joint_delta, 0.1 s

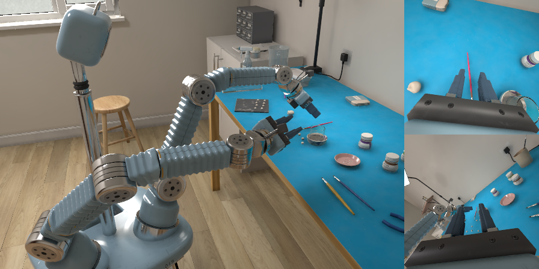R joints -41 52 27 64 67 21 119, 406 438 176, 1 100 1, 79 0 -61, 34. L joints 77 1 8 76 3 43 165, 258 789 66, 34 58 -73, 86 -51 0, 32. Torso joints 237. Camera 960 -366 634, -69 57 -45, 65 76 -3

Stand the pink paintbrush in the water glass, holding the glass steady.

R499500499498499502502500 L495522498515497461500500
